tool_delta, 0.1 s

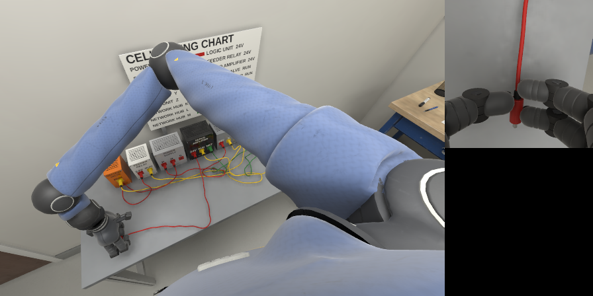R -381 781 177, 0 100 -1, 42 -1 -91, 4, tips 0 -16 159, 15 8 161, -15 12 160. Base. Head -26 52. Camera 828, 0 79 62, 100 0 0

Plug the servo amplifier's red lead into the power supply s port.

R520488485499500507496t500504498i500497498m500497498 B500500500 E500500
